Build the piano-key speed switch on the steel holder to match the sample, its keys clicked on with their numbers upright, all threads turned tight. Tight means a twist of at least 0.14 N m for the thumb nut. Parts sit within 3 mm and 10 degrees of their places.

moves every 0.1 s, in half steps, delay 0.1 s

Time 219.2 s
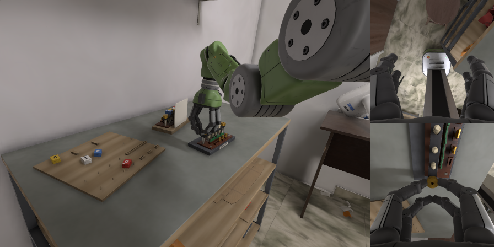C522 R520569409489599491567501426015t518485646i518516646m482506643r482494643e537519339 L436540268500600500517500598126t518574647i518426647m482426647r482574647e500505234

R493500511500620500500
R496498512500620500500
R498498513500614500500
R500500507501574502500
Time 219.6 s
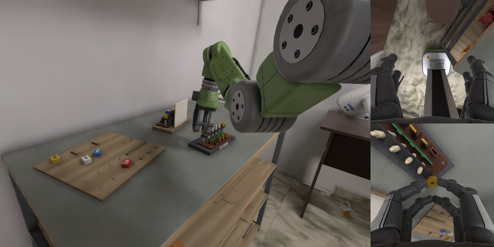C522 R519569413487599503481501402015t518485646i518516646m482506643r482494643e537525337 L436540268500600500517500598126t518574647i518426647m482426647r482574647e500505234

R499498503501530502500
R499498498
hold
Rt500510496i500486495m500494497r500506497
R499500498499494498500t500503499i500495499m500498499r500502499
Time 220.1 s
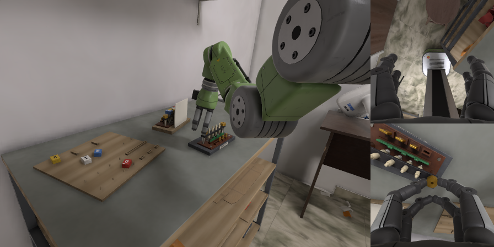C522 R519569413486599504475501403015t518485646i518516646m482506643r482494643e538526336 L436540268500600500517500598126t518574647i518426647m482426647r482574647e500505234

R498498497498484497500t500499500i500501500m500501500r500499500
R498498492500446496500t500499500i500501500m500501500r500499500
R499500487501406497500t500498500i500502500m500502500r500498500
R503500482500384500500t500498500i500502500m500502500r500498500
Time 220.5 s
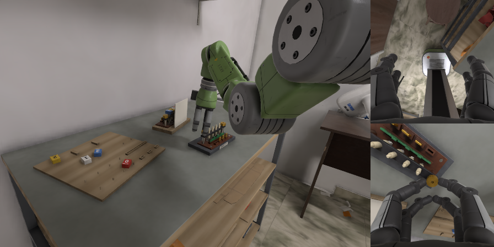C522 R518569411488599499511501401020t519483646i518519647m482508643r482492643e537523338 L436540268500600500517500598126t518574647i518426647m482426647r482574647e500505234

R509498480500380500500t500497500i500502499m500503500r500497500
R514498485500380500500t500499500m500502500
R515498486500380500500m500503501r500496501
R514498489500380500500t500499500i500500501m500507502r500493502
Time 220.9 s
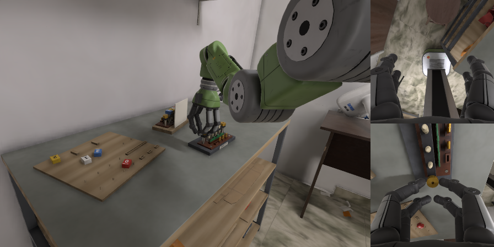C522 R521569408494599490588500452024t519481646i518521646m482511643r482489643e537518339 L436540268500600500517500598126t518574647i518426647m482426647r482574647e500505234

R516498492500382500500t500499500m500508503r500492503
R517498497502380499500m500507502r500493502
R518498499502388499500m500505502r500495502
R511498498500428500500i500500499
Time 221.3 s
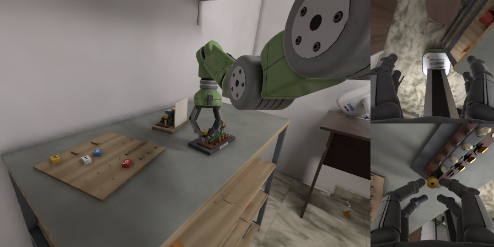C522 R524569408504599489596500529025t519480646i518520647m482519646r482481646e536512339 L436540268500600500517500598126t518574647i518426647m482426647r482574647e500505234

R505498497500472500500m500502501
hold
hold
R502498499500504500500t500502500i500498500m500497500r500503500
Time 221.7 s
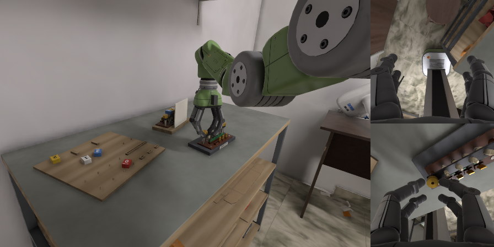C522 R524569408504599489594500535025t519480646i518520646m482520647r482480647e536512339 L436540268500600500517500598126t518574647i518426647m482426647r482574647e500505234

R502498499500508500500t500504500i500496500m500495500r500505500
R502498499500510500500t500504500
R501498497500516500500t500501500i500499500m500499500r500501500
R493498497500552500500t500506498i500491497m500491497r500509497
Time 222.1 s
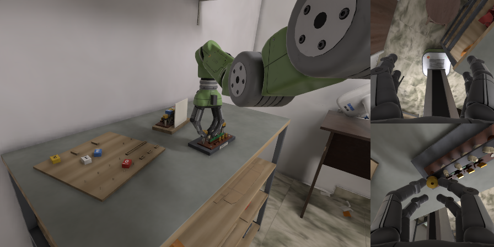C522 R524569408503599489597500524019t519483647i518518646m482516647r482484646e536512339 L436540268500600500517500598126t518574647i518426647m482426647r482574647e500505234

R489498497501592502500t500514494i500479491m500479491r500520491
R486498499501612502500t500522490i500469484m500470484r500530484
R487498501500618500500m500478487r500522487
R486498504498618501500t500519491i500472486m500482490r500518490
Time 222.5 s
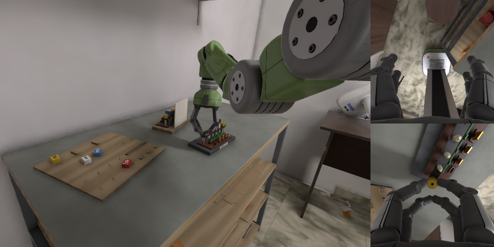C522 R521569408495599490590500457014t519486646i518516646m482505642r482495642e537516339 L436540268500600500517500598126t518574647i518426647m482426647r482574647e500505234

R487498506501618502500t500516493i500476489m500486493r500514493
R488498507501616502500t500514495i500478491m500488495r500512495
R490498511500618500500t500512495i500480492m500490495r500510496
R494498513498618501500t499511495i500482493m500491496r500509496
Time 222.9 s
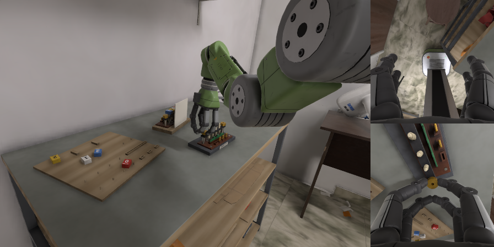C522 R519569411489599498518500402015t519485646i518516646m482505643r482494643e537523338 L436540268500600500517500598126t518574647i518426647m482426647r482574647e500505234

R496498512501610502500t499509497i500485495m500495498r500505498
R498498508501572502500t499506497i500489496m500498499r500502499
R497498502t500505498i500490497m500499500r500501500
Rt500504499i500492498m500501501r500498501
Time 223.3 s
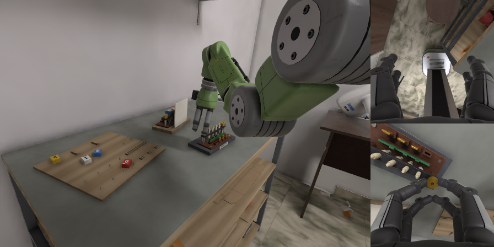C522 R519569413488599503476500403016t518484646i518517646m482506644r482493643e537526337 L436540268500600500517500598126t518574647i518426647m482426647r482574647e500505234

Rm500501500r500499500
Ri500493498m500499500r500501500
R496500498500496500500t500502499i500497499
R496500498500484500500t500500499i500500499m500500499r500501500
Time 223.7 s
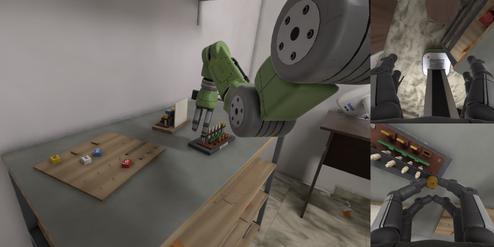C522 R519569413489599503477500403018t519483647i518517647m482507644r482493644e537526337 L436540268500600500517500598126t518574647i518426647m482426647r482574647e500505234

R498500492500446500500t500499500i500501500m500501500r500499500
R498500485500406500500t500498500i500502500m500502500r500498500
R503498482500384500500t500497500i500502500m500503500r500497500
R507498484501380502500t500497500i500503500m500504500r500496500
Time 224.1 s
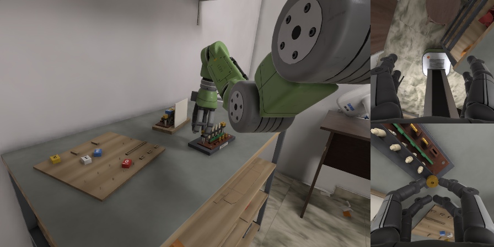C522 R519569410489599495541500409023t519481646i518520647m482509644r482491644e537523338 L436541268500600500517500598126t518574647i518426647m482426647r482574647e500505234

R511498484501380502500t500499500m500503500
R515498486500380500500
R516498488500380500500m500505501r500495501
R516498492500380500500i500499500m500507502r500494502
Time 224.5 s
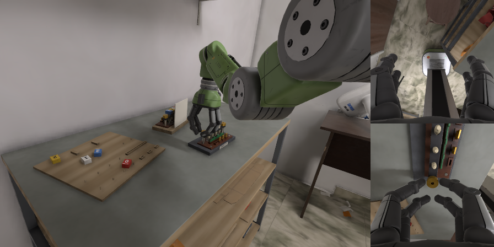C522 R521569408495599489592500461025t519480647i518521647m482512644r482488644e537517339 L436540268500600500517500598126t518574647i518426647m482426647r482574647e500505234

R517498497502380499500t500499500m500507502r500493502
R515498498502388499500
R511498498500428500500m500503501r500497501
hold
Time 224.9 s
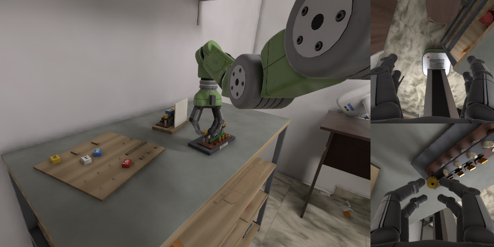C522 R524569408504599489594500534025t519480647i518521647m482519646r482481646e536512339 L436540268500600500517500598126t518574647i518426647m482426647r482574647e500505234

R503498498500496500500r500498500
Rm500501500r500499500
Rt500503500i500497500m500497500r500503500
R502498499500504500500t500505500i500495500m500495500r500505500
R501498497500506500500
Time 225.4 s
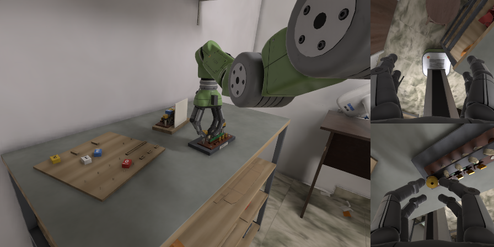C522 R525569408504599489594500533019t519483647i518518647m482517647r482483647e536512339 L436540268500600500517500598126t518574647i518426647m482426647r482574647e500505234

R501498497501508502500t500503499i500495499m500495499r500505499
R499498498501516502500t500511495i500483493m500485493r500515493
R493498497500552500500t500518491i500472486m500475487r500525487e501502502 Le500502500
R489498497500592500500t500519491i500472486m500477488r500523488
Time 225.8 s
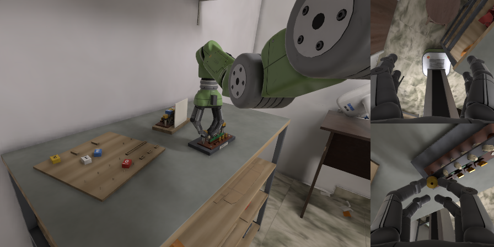C522 R524569408502599488599500517015t519485646i518516646m482506642r482494642e536513339 L436540268500600500517500598126t518574647i518426647m482426647r482574647e500505234

R486496499500614500500t500519492r500517492
R485496502500618500500i500472487m500484492
R487496506500618500500t500518492i500473487r500516492
R488496507501618502500t500516493i500475488m500486493r500514493
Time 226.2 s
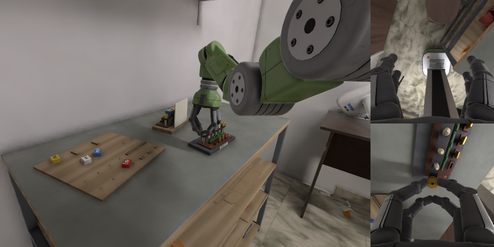C522 R521569409493599490579500439014t519486646i518516646m482506642r482495642e537517339 L436540268500600500517500598126t518574647i518426647m482426647r482574647e500506234

R492498510501618502500t500513494i500478490m500489495r500510495
R493498511500616500500t500511496i500481492m500492497r500507497
R497498514500616500500t500510496i500483493m500494497r500505497
R498498513500610500500t500509497i500484494m500495498r500504498
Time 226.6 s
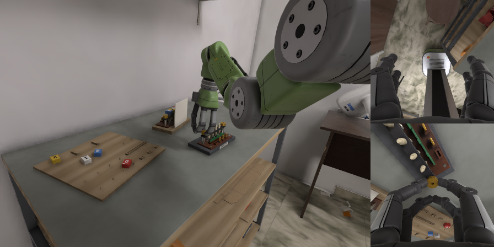C522 R519569412488599500498500400015t519485646i518516646m482506643r482494643e537524338 L436540268500600500517500598126t518574647i518426647m482426647r482574647e500506234

R500498507500572500500t500507497i500486495m500497499r500503499
R499498503500528500500i500487495m500498499r500502499
Rt500507498i500489496m500499500r500501500
Rt500506498m500499500r500501500
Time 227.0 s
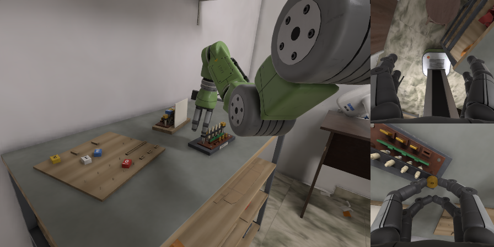C522 R519569413488599503476500403016t519485646i518516646m482507644r482493643e537525337 L436540268500600500517500598126t518574647i518426647m482426647r482574647e500506234

Rt500505498i500492497r500501500
R499498498500496500500t500502499i500497499m500499499
R499498498500484500500t500500499i500501500m500500499r500500499
R499498491500446500500t500499500i500501500m500501500r500499500
R502498485500406500500t500498500i500501500m500502500r500498500
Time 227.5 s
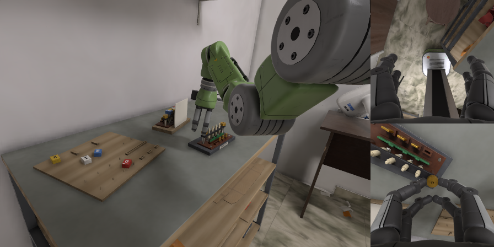C522 R519569412488599500500500400020t519483646i518519647m482508643r482492643e537524338 L436540268500600500517500598126t518574647i518426647m482426647r482574647e500506234

R505498481500384500500t500497500i500502500m500503500r500497500
R509498483501380502500t500497500i500502500m500503500r500497500
R511498484501382502500t500499500
R514500485500382500500t500499500i500500499m500506502r500494502
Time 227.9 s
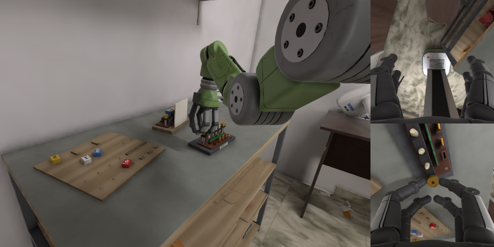C522 R520569409491599492568500426024t519480646i518521647m482510643r482490643e537519339 L436540268500600500517500598126t518574647i518426647m482426647r482574647e500506234

R514498489502380499500i500499500m500507502r500493502
R516498492502380499500m500508502r500493502
R517498497500380500500i500500501m500506502r500494502
R518500499500388500500t499500500
